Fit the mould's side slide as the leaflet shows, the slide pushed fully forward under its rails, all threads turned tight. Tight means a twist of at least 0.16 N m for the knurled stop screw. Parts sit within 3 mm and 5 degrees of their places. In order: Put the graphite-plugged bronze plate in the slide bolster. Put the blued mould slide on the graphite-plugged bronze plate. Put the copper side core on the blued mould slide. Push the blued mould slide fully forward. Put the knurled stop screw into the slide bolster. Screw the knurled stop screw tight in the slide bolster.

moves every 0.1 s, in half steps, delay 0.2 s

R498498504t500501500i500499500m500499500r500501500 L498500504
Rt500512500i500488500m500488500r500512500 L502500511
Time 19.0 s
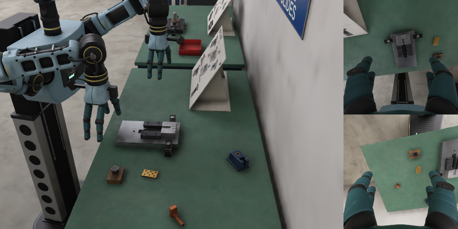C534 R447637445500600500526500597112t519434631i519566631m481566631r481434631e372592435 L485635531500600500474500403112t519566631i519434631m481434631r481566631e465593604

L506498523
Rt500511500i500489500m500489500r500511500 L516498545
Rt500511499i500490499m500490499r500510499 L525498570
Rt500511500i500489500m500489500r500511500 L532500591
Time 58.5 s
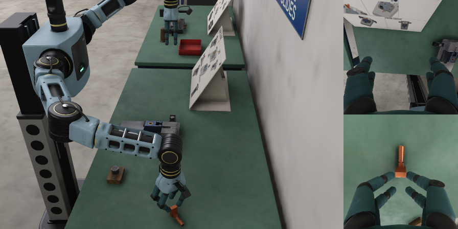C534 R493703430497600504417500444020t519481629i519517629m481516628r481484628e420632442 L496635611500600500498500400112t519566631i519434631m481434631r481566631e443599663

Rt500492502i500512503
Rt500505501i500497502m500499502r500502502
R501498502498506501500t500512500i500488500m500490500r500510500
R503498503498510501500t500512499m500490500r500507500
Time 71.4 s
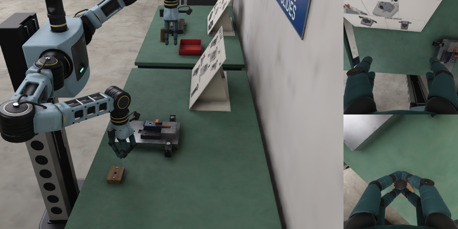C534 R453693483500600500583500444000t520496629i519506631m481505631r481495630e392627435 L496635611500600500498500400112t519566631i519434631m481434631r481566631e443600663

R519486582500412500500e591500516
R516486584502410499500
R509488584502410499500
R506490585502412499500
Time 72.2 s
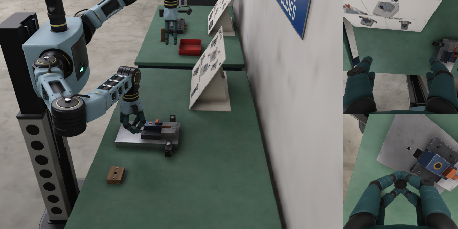C534 R458689513500600499587500550000t520496629i519506631m481505631r481495630e424629443 L496635611500600500498500400112t519566631i519434631m481434631r481566631e443599663

R488524566503434501500e554510544
R487532547503454501500e538512533
R490532525502474499500e520512520
R495524510e507512508
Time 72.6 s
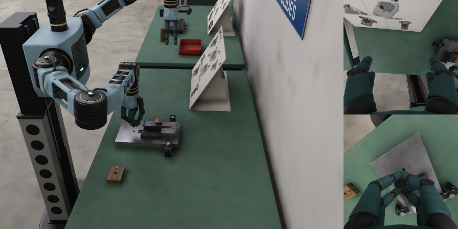C534 R457692527499600500554501584000t520496629i519506631m481505631r481495630e437630452 L496635611500600500498500400112t519566631i519434631m481434631r481566631e443599663

R499514503
R498506501
hold
hold
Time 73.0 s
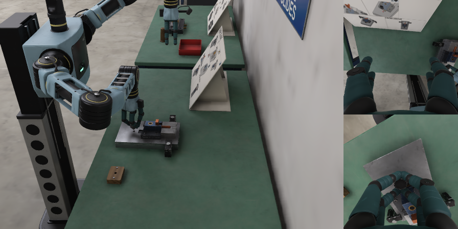C534 R456696529500600500547500588000t520496629i519506631m481505631r481495630e439632455 L496635611500600500498500400112t519566631i519434631m481434631r481566631e443600663

R497502499
R498506501
R500510500
R500508500
R497508499
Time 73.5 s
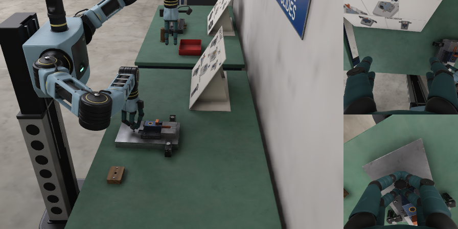C534 R456697529500600500548500588000t520496629i519506631m481505631r481495630e439632455 L496635611500600500498500400112t519566631i519434631m481434631r481566631e443600663

R497506499500504500500
R498504501500520500500
R498502501500542500500
R498500501499574498500
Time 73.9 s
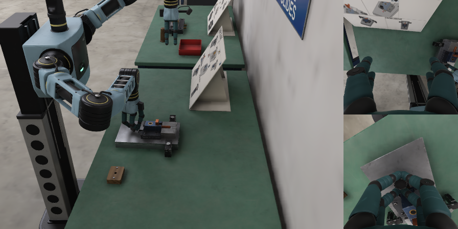C534 R456698529500600500549500587000t520496629i519506631m481505631r481495630e439633455 L496635611500600500498500400112t519566631i519434631m481434631r481566631e443600663

R498500501500600500500
R498500501500618500500
R498500501500624500500
R498500501500626500500e500504500
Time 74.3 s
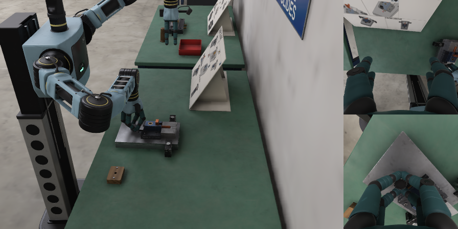C534 R456699529500600500584500555000t520496629i519505631m481505631r481495630e439634455 L496635611500600500498500400112t519566631i519434631m481434631r481566631e443600663

R498500501500626500500
R496500501500624500500
R498500501500624500500
R498500501499626498500
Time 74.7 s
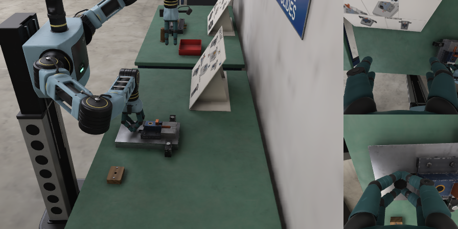C534 R456699529500600500598500480000t520496629i519505631m481505631r481495630e439636455 L496635611500600500498500400112t519566631i519434631m481434631r481566631e443600663

R499500503499626498500
R499500503499626498500
R499500503500626500500
R499500503500626500500
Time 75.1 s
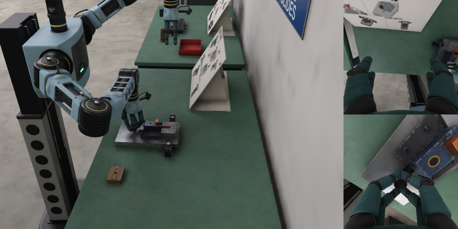C534 R456699529500600500555500417000t520496629i519506631m481505631r481495630e438638455 L496635611500600500498500400112t519566631i519434631m481434631r481566631e443600663

R499500503500624500500e498508501
R499500503500624500500
R499500503500626500500
R499500503499626498500
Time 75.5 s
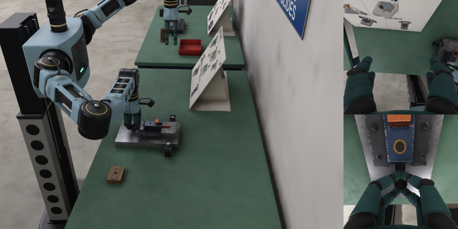C534 R456699529500600500481500402000t520496629i519506631m481505631r481495630e438640455 L496635611500600500498500400112t519566631i519434631m481434631r481566631e443600663

R498500501499626498500
R498500501500624500500
R500500500500624500500e498508501
R500500500500626500500
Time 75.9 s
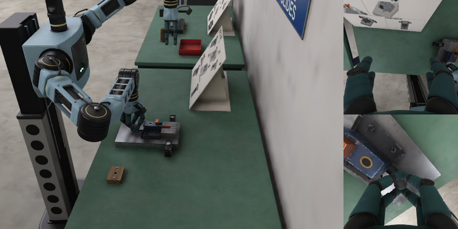C534 R456699529500600500417500444000t520496629i519506631m481505631r481495630e437642455 L496635611500600500498500400112t519566631i519434631m481434631r481566631e443600663

R498500501500626500500
R498500501500626500500
R500500500500624500500
R498500501500626500500
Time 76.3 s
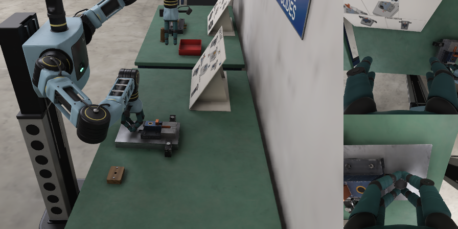C534 R456699529500600500402500519000t520496629i519505631m481505631r481495630e436644455 L496635611500600500498500400112t519566631i519434631m481434631r481566631e443600663

R498498501500626500500e499510504
R498496501500626500500
R498494501500618500500
R498494501500582500500
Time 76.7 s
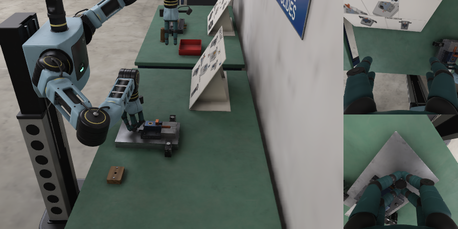C534 R456699529500600500444500583000t520496629i519505631m481505631r481495630e436647455 L496635611500600500498500400112t519566631i519434631m481434631r481566631e443600663

hold
hold
hold
hold
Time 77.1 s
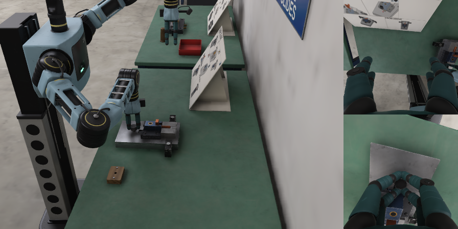C534 R456699529500600500486500599000t520496629i519505631m481505631r481495630e435649455 L496635611500600500498500400112t519566631i519434631m481434631r481566631e443600663

R498498501
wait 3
R498498501
hold
Ri500461465
Rt499526481m500461464r500539465
Rt499524482i500463466m500463465r500537466
R498496501500498500500t499514489i500474479m500474478r500526479
R498494501500496500500t499496498i500497495m500498495r500503495
R498494501500490500500t499484502i500514501m500515501r500485501
R498492501500474500500t499484503i500516502m500516502r500484502
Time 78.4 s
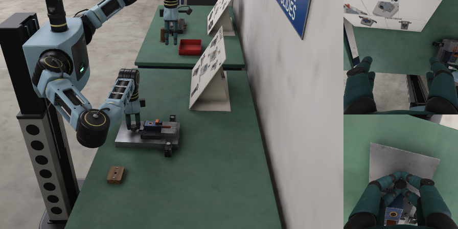C534 R456699529500600500485500599000t520496629i519505630m481505630r481495630e435649455 L496635611500600500498500400112t519566631i519434631m481434631r481566631e443600663

R498494501500438500500t499487503i500515503r500485503
R497498499500402500500t500496501i500507501m500506501r500493501
R497500499500380500500i500501500m500501500r500499500
R497500499500372500500t500502500i500498500m500499500r500502500
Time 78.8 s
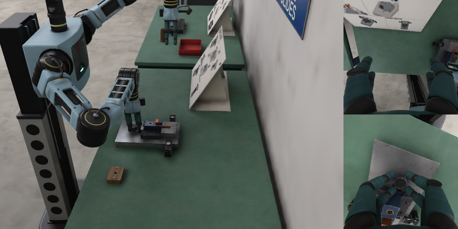C534 R456698529500600500469500595022t519480631i519518631m481518631r481481631e436648455 L496635611500600500498500400112t519566631i519434631m481434631r481566631e443600663

R498500501500370500500t500502500
R498498501499370498500t500502500i500498500m500498500r500502500
R498498501499370498500e506484500
R498498501500372500500t500501500i500499500r500501500
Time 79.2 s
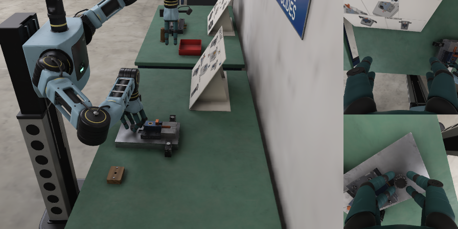C534 R456698529500600500411499546022t519481631i519519631m481519631r481481631e436646455 L496635611500600500498500400112t519566631i519434631m481434631r481566631e443600663

R497500499500372500500r500501500
R497500499500370500500t500501500i500499500m500499500r500502500
R497500499500370500500i500499500r500501500
R498498501500370500500e506482500
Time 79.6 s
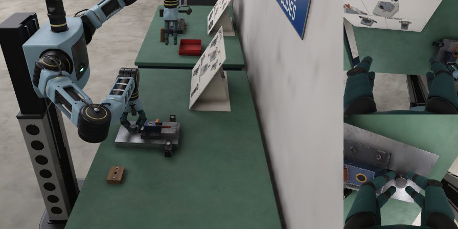C534 R456698529500600500405500468020t519482631i519518631m481518631r481482631e437644455 L496635611500600500498500400112t519566631i519434631m481434631r481566631e443600663

R498498501500370500500
R498498501500370500500
R497500499500370500500
R499498498502372499500
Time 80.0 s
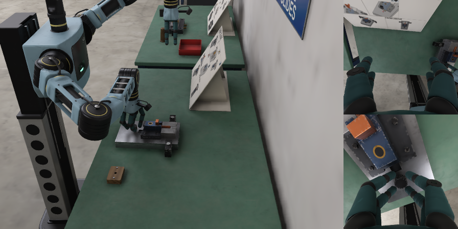C534 R456698529500600500458500409018t519483631i519517631m481517631r481483631e438641455 L496635611500600500498500400112t519566631i519434631m481434631r481566631e443600663

R499500498500372500500
R498498501500370500500
R498498501500370500500
R498498501501370502500
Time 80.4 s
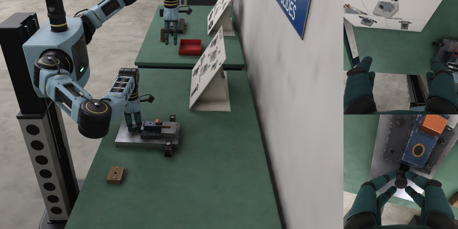C534 R456698529500600500536500407018t519483631i519517631m481517631r481483631e438639455 L496635611500600500498500400112t519566631i519434631m481434631r481566631e443600663

R497500499501370502500e505482502
R498500501500370500500
R498500501502370499500
R498498501500372500500
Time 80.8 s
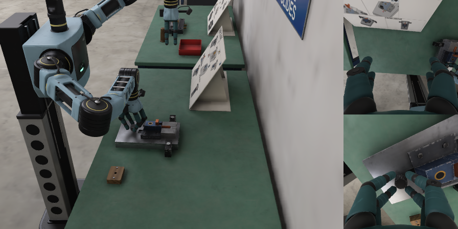C534 R456698529500600500593500462018t519483631i519517631m481517631r481483631e439637455 L496635611500600500498500400112t519566631i519434631m481434631r481566631e443600663

R499498498500372500500
R500498500500370500500
R498500501500370500500
R498500501500380500500
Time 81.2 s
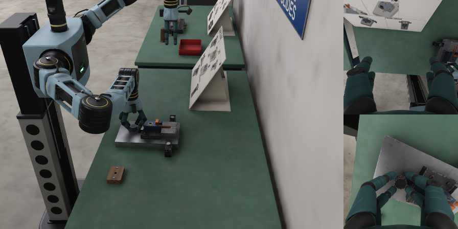C534 R456698529500600500591500541018t519483631i519517631m481517631r481483631e439635455 L496635611500600500498500400112t519566631i519434631m481434631r481566631e443600663

R497500499500420500500
R497498499500462500500
hold
hold
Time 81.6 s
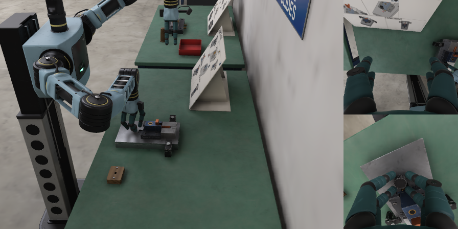C534 R456698529500600500542500591018t519483631i519517631m481517631r481483631e439634455 L496635611500600500498500400112t519566631i519434631m481434631r481566631e443600663

hold
R498500501500504500500t500505500i500495500m500495500r500505500
R498500501500510500500
R498500501500518500500t500505500i500495500m500495500r500505500
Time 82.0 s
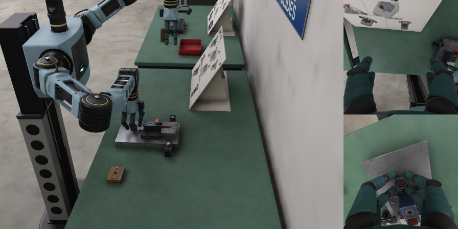C534 R456698529500600500538500593018t519483631i519517631m481517631r481483631e439634455 L496635611500600500498500400112t519566631i519434631m481434631r481566631e443600663

R500498500500532500500t500505500i500495500m500495500r500505500
R499498498500564500500t500505500i500495500m500495500r500505500
R497500499500598500500t500505500i500495500m500495500r500505500e501500504
R498500501500620500500t500505500i500495500m500495500r500506500
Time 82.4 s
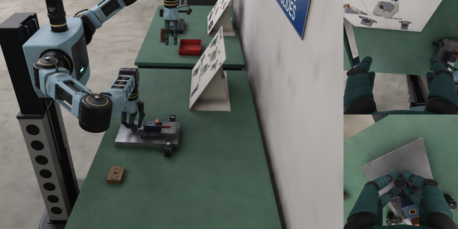C534 R456698529500600500551500586006t519489631i519511631m481511631r481489631e439634455 L496635611500600500498500400112t519566631i519434631m481434631r481566631e443600663

R498500501500628500500t500501499i500498499m500499499r500501499
R498500501500630500500t500512493i500482490m500482490r500518490
R498500501500630500500t500523486i500468477m500467477r500533477
R498500501500630500500t500529479i500460465m500459465r500540465
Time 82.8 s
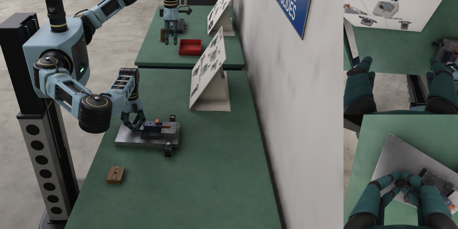C534 R456698529500600500595500530000t519492631i519508631m481509631r481492631e439635455 L496635611500600500498500400112t519566631i519434631m481434631r481566631e443600663

R496498501499630498500t499527481m500462467r500539466
R496498501499630498500t499526482i500462467m500463468
R499498503499630498500
R499498503500630500500r500538467e501506502
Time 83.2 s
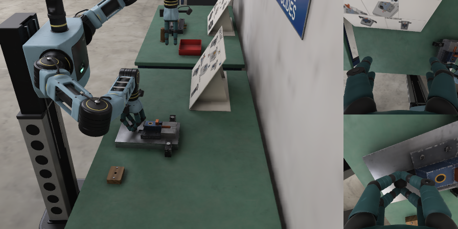C534 R456698529500600500588500452000t519496629i519505630m481504629r481495630e438637455 L496635611500600500498500400112t519566631i519434631m481434631r481566631e443600663

R499498503500630500500
R499498503500630500500
R499498503500630500500
R499498503499630498500
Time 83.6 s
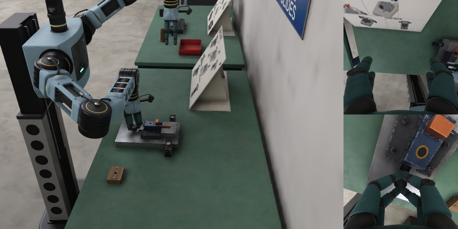C534 R456698529500600500525500403000t519496629i519505630m481504629r481495630e438639455 L496635611500600500498500400112t519566631i519434631m481434631r481566631e443600663

R499498503499630498500
R499498503499628498500
R499498503500628500500e499508503
R499498503500630500500
